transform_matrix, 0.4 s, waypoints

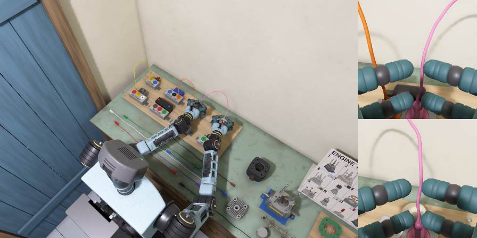R 720 -30 110, 95 25 -21, 26 -97 1, 8, tips 19 -13 108, 19 11 108, -19 11 108, -19 -11 108. L 719 142 109, 97 13 -21, 13 -99 0, 8, tips 19 13 109, 19 -11 108, -19 -11 108, -19 12 108. Base. Camera -44 -369 1408, 39 35 -85, 63 -77 -3
right matrix: 0.199 0.260 0.945 0.720 0.059 -0.966 0.253 -0.030 0.978 0.006 -0.207 0.110; gripper: 0.008; thumb: 0.019 -0.013 0.108; index: 0.019 0.011 0.108; middle: -0.019 0.011 0.108; ring: -0.019 -0.011 0.108
left matrix: 0.204 0.129 0.970 0.719 0.031 -0.992 0.125 0.142 0.978 0.004 -0.206 0.109; gripper: 0.008; thumb: 0.019 0.013 0.109; index: 0.019 -0.011 0.108; middle: -0.019 -0.011 0.108; ring: -0.019 0.012 0.108
base: 0.000 0.000 0.000

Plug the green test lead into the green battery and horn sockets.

right matrix: 0.203 0.259 0.944 0.714 0.060 -0.966 0.251 -0.033 0.977 0.006 -0.212 0.113; gripper: 0.014; thumb: 0.019 -0.015 0.109; index: 0.019 0.015 0.109; middle: -0.019 0.015 0.109; ring: -0.019 -0.015 0.109
left matrix: 0.206 0.129 0.970 0.713 0.031 -0.992 0.125 0.142 0.978 0.004 -0.208 0.113; gripper: 0.014; thumb: 0.019 0.015 0.109; index: 0.019 -0.015 0.109; middle: -0.019 -0.014 0.109; ring: -0.019 0.015 0.109
